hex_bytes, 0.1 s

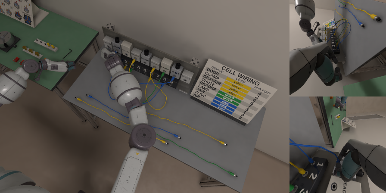R -199 1069 819, 37 62 70, -88 0 47, 1, tips 25 43 133, 27 72 135, 9 56 79. L -508 1119 772, 26 61 75, -96 7 27, 6, tips 25 -39 133, 27 -77 136, 9 -55 93. Base. Camera 1279, 0 91 42, 100 0 0

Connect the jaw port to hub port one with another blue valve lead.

7F5804812800800800FFF800800800800800800800800800800800800800800800F17800800800800800800800800800800800800
